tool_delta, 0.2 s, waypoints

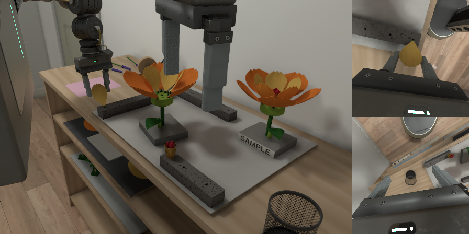R 17 128 337, 0 100 0, -37 0 93, 110. L -264 392 923, 7 99 -9, -79 0 -61, 56. Base. Camera 1371, 0 47 88, 100 -1 0

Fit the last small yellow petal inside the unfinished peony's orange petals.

R500499501 L500500497500500501494 B500500500
